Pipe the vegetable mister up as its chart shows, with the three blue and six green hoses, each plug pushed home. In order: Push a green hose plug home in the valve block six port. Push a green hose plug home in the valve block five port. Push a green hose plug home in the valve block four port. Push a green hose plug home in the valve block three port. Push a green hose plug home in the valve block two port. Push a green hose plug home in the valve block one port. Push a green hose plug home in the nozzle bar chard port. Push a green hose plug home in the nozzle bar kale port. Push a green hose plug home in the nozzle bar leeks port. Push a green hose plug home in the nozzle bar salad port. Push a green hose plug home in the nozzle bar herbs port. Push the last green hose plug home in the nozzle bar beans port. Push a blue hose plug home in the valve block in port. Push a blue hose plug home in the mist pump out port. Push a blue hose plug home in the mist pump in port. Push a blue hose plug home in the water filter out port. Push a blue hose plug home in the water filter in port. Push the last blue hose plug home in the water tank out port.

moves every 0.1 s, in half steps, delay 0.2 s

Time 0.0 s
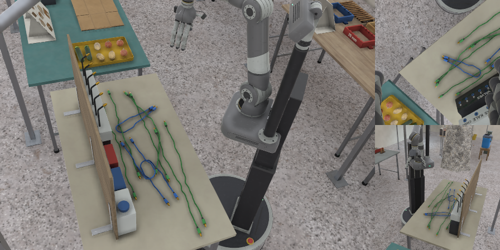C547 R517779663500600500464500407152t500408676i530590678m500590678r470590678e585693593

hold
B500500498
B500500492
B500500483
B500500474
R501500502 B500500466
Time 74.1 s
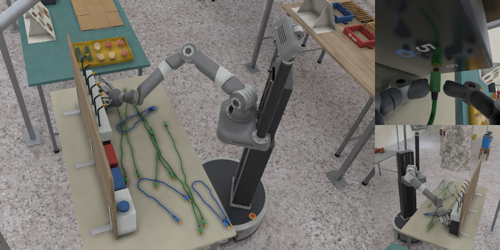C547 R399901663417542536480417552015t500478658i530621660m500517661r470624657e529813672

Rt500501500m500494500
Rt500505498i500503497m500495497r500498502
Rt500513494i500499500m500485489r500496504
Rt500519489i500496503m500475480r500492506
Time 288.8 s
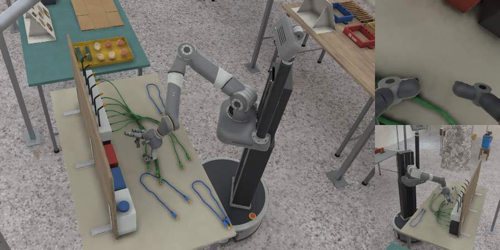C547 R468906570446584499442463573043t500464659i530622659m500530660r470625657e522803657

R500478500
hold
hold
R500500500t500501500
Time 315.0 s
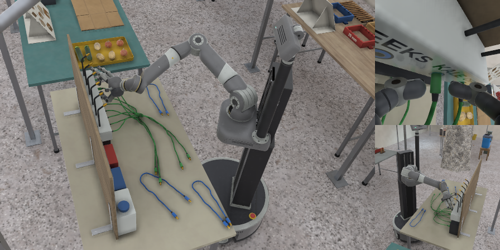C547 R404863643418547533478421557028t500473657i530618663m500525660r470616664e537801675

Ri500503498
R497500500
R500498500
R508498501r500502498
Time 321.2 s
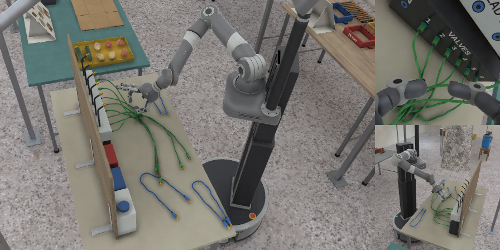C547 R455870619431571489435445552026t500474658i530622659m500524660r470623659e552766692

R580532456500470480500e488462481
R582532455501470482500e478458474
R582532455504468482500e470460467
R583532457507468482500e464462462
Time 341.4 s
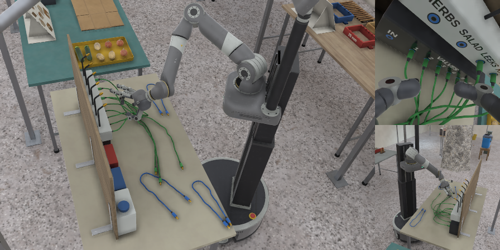C547 R445862601425566506450438561044t500465658i530614666m500532660r470625657e527750664

R551566448497480487500
R551566448499480486500e481540492
R551566451499482486500
R552566450499482486500
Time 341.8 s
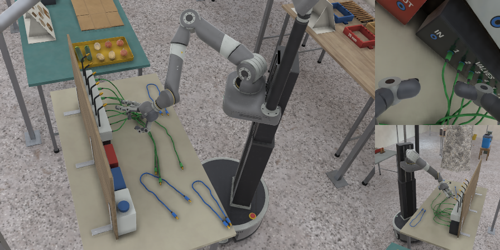C547 R456877589432573495436445553044t500465658i530614666m500532660r470625657e523757663

R552564450500480487500
R555556447502480486500e479532476
R557542443502478483500
R561532441502476483500
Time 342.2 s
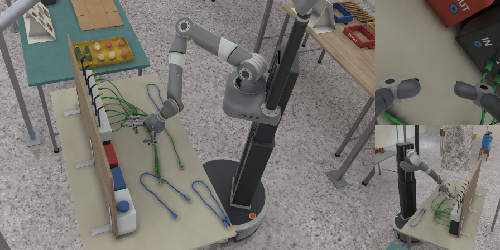C547 R468891578441580486424451543044t500465658i530614666m500532660r470625657e518766659

R561522441503476485500
R552514450505480486500e482492456
R534508466504486489500
R518506481
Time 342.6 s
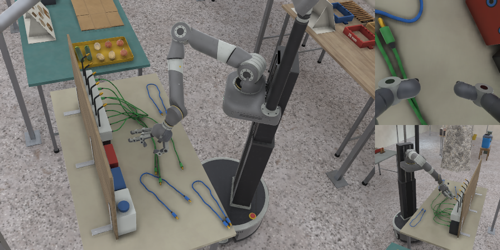C547 R482898565454586479413460527044t500465658i530614666m500532660r470625657e513768650

R507502492500498497500
hold
hold
hold
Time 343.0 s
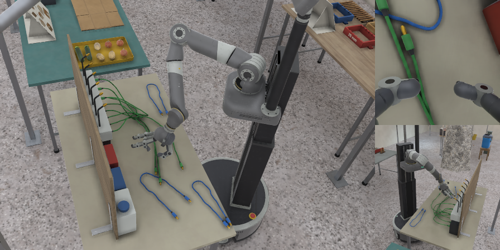C547 R485899561458588478410463523044t500465658i530614666m500532660r470625657e511767645

R497510492
R492522483
R489534473
R487540470
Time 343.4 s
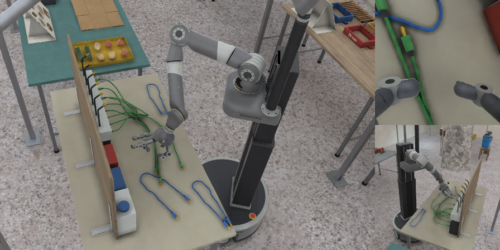C547 R485901560458588478410463523044t500465658i530614666m500532660r470625657e511768644

R493538478e489540479
R497530490e495536494
R499522498
R502516499
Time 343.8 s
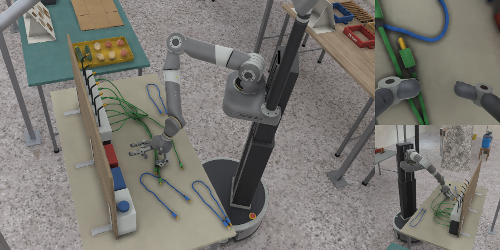C547 R483909555458588479410463523044t500465658i530614666m500532660r470625657e508776638

R511510501
R522508503501500502500
R539508505t500496502
R555506506t500494503e501524514
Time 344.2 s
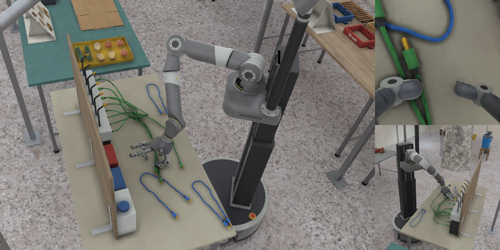C547 R484911555459588478410463523040t500469656i530614666m500532660r470625657e508779638

R559506505t500493503e505530516
R556504505t500492504
R544496504t500491504
R527482502t500491504
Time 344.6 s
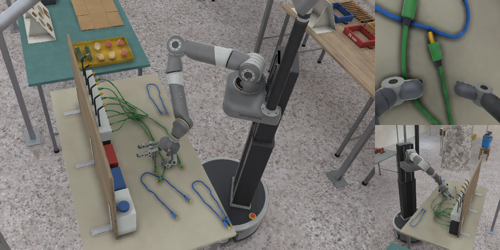C547 R494911556459588478410463523039t500469656i530614666m500532660r470625657e508781641

R513460500t500492503
R502440499t500498500e504446502
R497442500t500503498e506448505
R498456501t500504498
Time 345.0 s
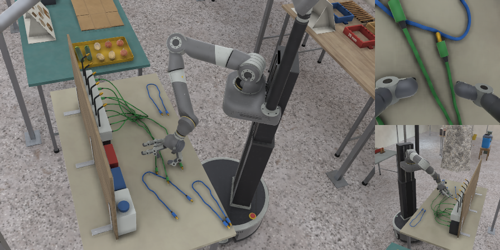C547 R499904556458588479410463523048t500461660i530614666m500532660r470625657e509779641

R500476500
R500492500
Rt500501500
hold
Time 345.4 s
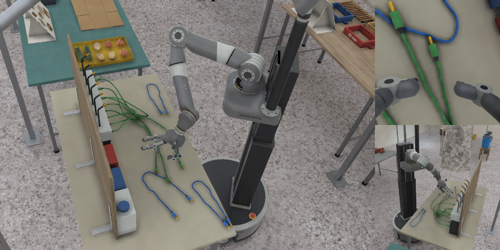C547 R499896556458588479410463522045t500464658i530614666m500532660r470625657e510770642

R500498500t500502500i500511491m500496500
R497490500500496497500t500510500m500495500
R492480499501490492500t500507500m500495500
R486474498502484486500m500495500
R482472496502478483500t500503500m500496500
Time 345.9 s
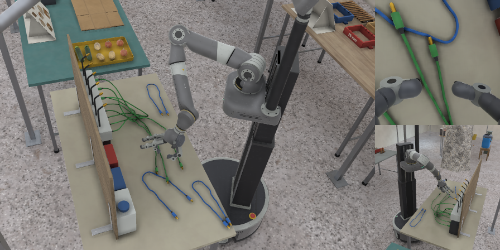C547 R498895556460589478409464520036t500469658i530622659m500529660r470625657e510768642

R478482494504474479500e512420460
R478498494504472479500t500500499m500498499e507430437
R478518491504474482500t500505496i500497502m500488495r500496504e498452421
R481534495505478484500t500501499i500499500m500497499r500500501e492474410
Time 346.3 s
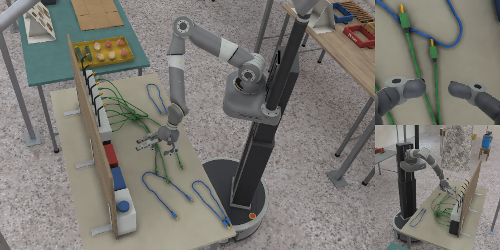C547 R495891555476594475403476503028t500473658i530625657m500524660r470625657e513752637

R484538495506482488500t500499501i500501499m500502502e490492422
R486532495504488492500t500499502r500501499e490508450
R494522499502492496500r500501499e492514476
Rr500502498e497506492
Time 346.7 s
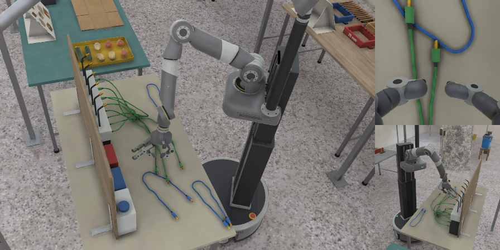C547 R491898553490597476402487487024t500474657i530624657m500521659r470623658e512745620

R500500500500500500500
hold
R500500500r500503497
hold
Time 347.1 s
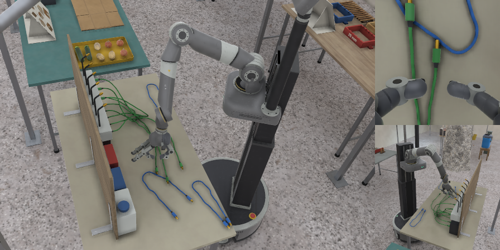C547 R491900554492597476402488485026t500474658i530625657m500523660r470623659e510747617

R502506496
R501516489
R500530477
R501542469
R501544472
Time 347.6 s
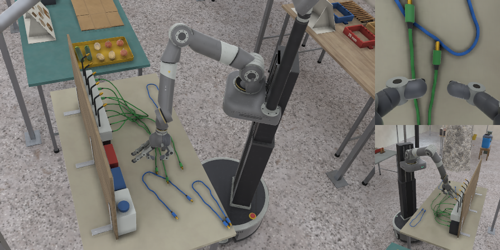C547 R491902552492597476402488485026t500474658i530625657m500523660r470622659e510749616

R499538478
R496530488
R498524497
R499518498
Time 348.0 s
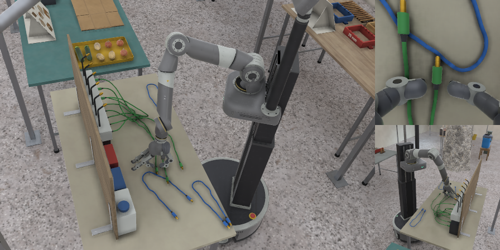C547 R491911546492597476402488485026t500474658i530625657m500523660r470622659e507758610

R500512500e496516505
Rt500505501m500495500r500502498e497514510
R497510500
Rt500504501m500495500
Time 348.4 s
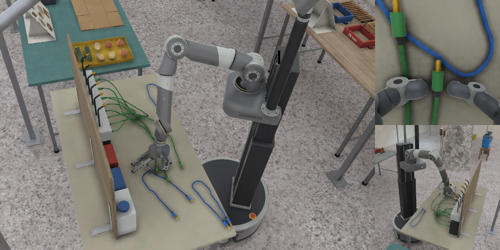C547 R491914546493597476402489485025t500475657i530625657m500523660r470622659e506761609

Rt500498501m500495500r500503497
Rt500498501m500495500
Rm500495500
Rm500495500
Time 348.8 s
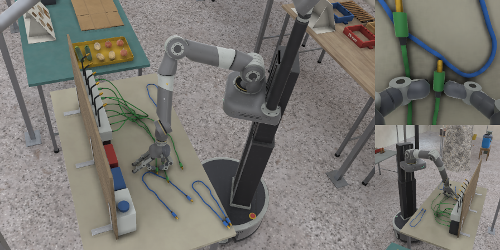C547 R492914546493597476402489485016t500478657i530625657m500518660r470621660e506761609

Rm500495500
Rm500495500
Rm500498500
Rt500506499i500498502m500492495r500503498
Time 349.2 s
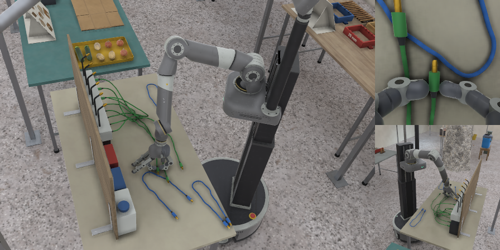C547 R491914546493597476402489485012t500477656i530625657m500512660r470621660e506761609

Rt500514495i500494505m500481487r500499500
Rt500520491i500493506m500472479r500495504
Rt500520490i500493506m500473479r500492506
Ri500492506m500472479r500492506
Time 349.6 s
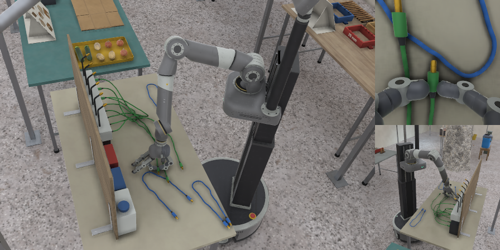C547 R492914546493597476402489485007t500478656i530623659m500508659r470621660e506761609

Rt500520490i500492506r500492506
Ri500492506r500492505
Ri500492505r500492505
Rt500520490i500494504m500471479r500492505
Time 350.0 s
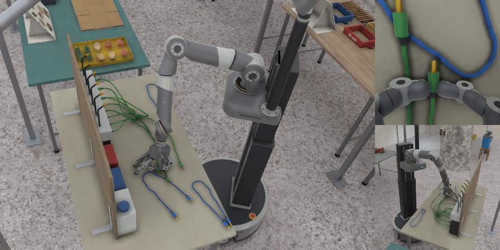C547 R492914546493597476402489485006t500479656i530613666m500508659r470612667e506761610

Ri500497502m500471478r500492505
Rt500521490i500497502r500492505
Rt500521489i500498501r500492505
hold
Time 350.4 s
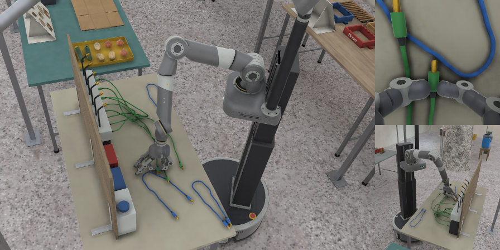C547 R491914546492597476402488485006t500479657i530606671m500508660r470608670e506761610

hold
R497506500i500498501m500470477r500494503
R497496500
R498482501497500500500
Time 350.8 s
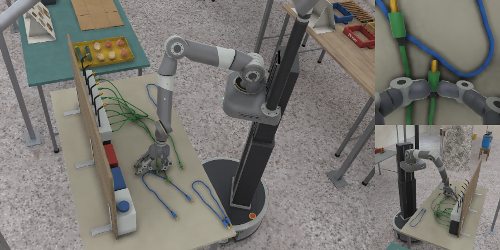C547 R491914546492597476402488485006t500479657i530604673m500509660r470607671e506761610

R498466504493500498500i500498501r500494503
R496454511489502499500t500519490i500497501m500471479r500494503e511466537
R485456524488512501500t500517491m500474482r500494503e511480570
R483466531490518503500t500519489i500497501m500472479e510494583
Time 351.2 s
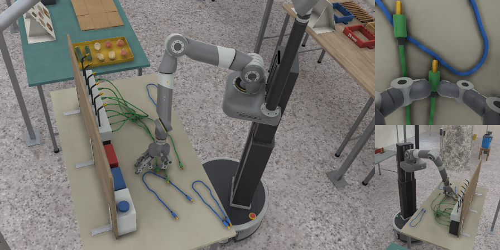C547 R491910546492596474402488486006t500480658i530602674m500509661r470601674e507757611

R487482520t500521488i500496501m500469476r500497501e506500551
Ri500496502e502502516
R500500497498500501500t500517490i500495502m500473481r500497501e501500502
R500500500t500514492i500492503m500478485r500494502e500498500
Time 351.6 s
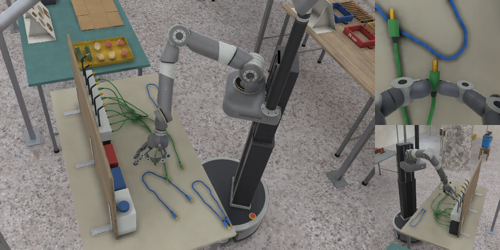C547 R487902551488594469401486495006t500480658i530597675m500509661r470595676e509755625

Rt500510494i500494502m500483489r500495502
Rt500510495i500499500r500499500
Ri500503499r500503499
hold
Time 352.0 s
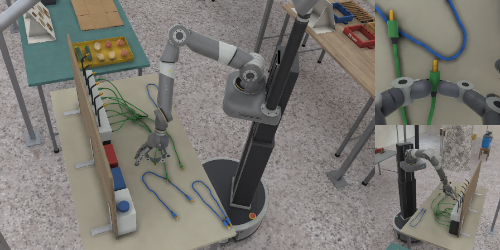C547 R487902550488594468401485495006t500480658i530590678m500509661r470590678e509755625

hold
R487492525498514504500i500502499r500502499
R469484549496530508500
R462472562493536510500t500512494m500481488r500502499e528532619
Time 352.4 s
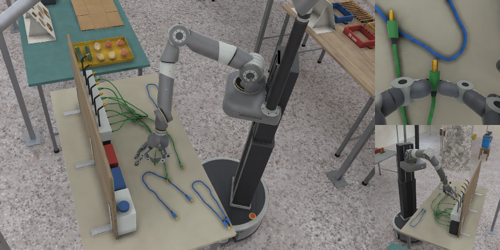C547 R487903550488594468401485495006t500480658i530592677m500509661r470592677e509755625

R462460559493534510500e535522609
R463446554494534512500t500514493i500501500m500479486e540498588
R465432552495534514500t500515491m500476483e541476567
R465424557497532512500t500517490m500473481e542464551
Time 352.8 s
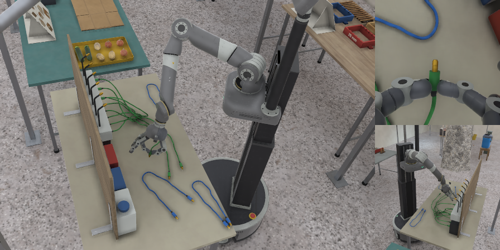C547 R480896562474591469404479520006t500480658i530594676m500509661r470594676e514760648

R465422557499532511500t500519488m500471478e542458546
R466422554499532511500t500521487m500468475e541454534
R465422552499532511500e540450522
R463422554501532512500e537448515
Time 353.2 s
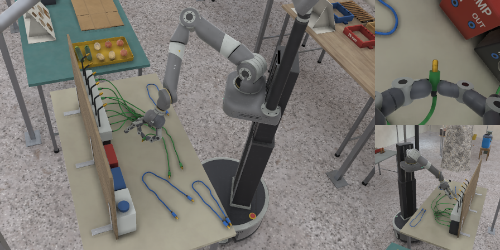C547 R471880575458587475415471544006t500480658i530595676m500509661r470594676e524752660

R466422554501532512500
R464432555503532513500
R464446555504532512500
R463466556504532512500e508484494
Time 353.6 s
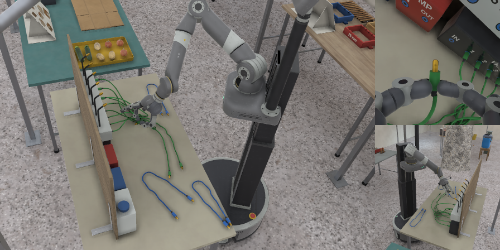C547 R463862587446583487431465563005t500481658i530595676m500509661r470594676e532741664

R461484558506534511500e494502495
R461498555509532511500
R459504549511530511500
R456512534519524508500
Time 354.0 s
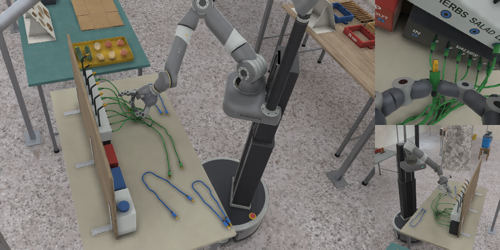C547 R455854600438578504452458577005t500481658i530595676m500509661r470594676e535736663

R451518518528516507500e444526440
R448524504532510506500e437538427
R447526500536508505500e437542417
R448526497536508505500e440548415
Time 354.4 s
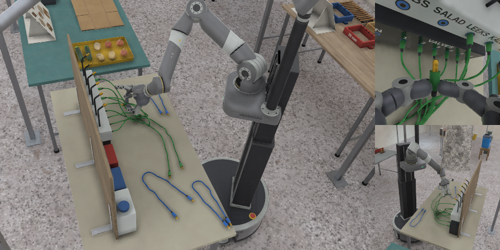C547 R445856609435572525469445578005t500481658i530595676m500509661r470594676e526740655

R451526495534508504500
R462520496525506503500
R476512498517504502500
R490506500510502500500t500519488i500499500m500470477
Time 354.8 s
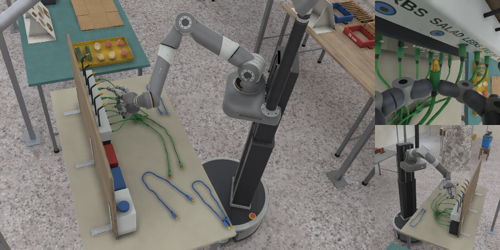C547 R433861609435561546476426563005t500481658i530595676m500509661r470594676e514750638

Rt500516491i500496501m500474482r500497501
R502500499501498502500t500513493i500494502m500479486r500494503
R502500499t500510494i500497501m500483489r500496502
Ri500501500r500499500
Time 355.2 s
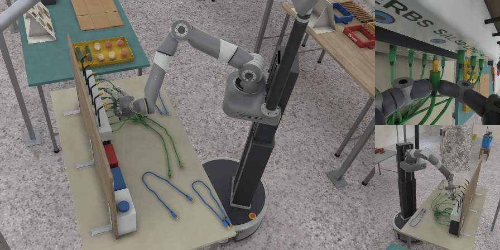C547 R430863609436556552478421558005t500481658i530593677m500509661r470594676e511753632

Ri500503499r500503499
hold
hold
Ri500502499r500501499
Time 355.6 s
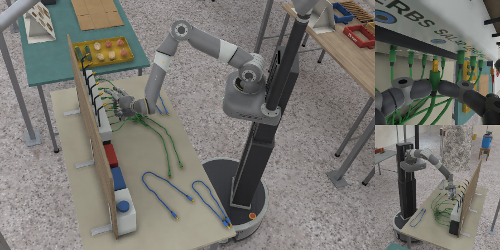C547 R430863609435555552478421557006t500480658i530592677m500509662r470592678e511753632

hold
hold
hold
hold
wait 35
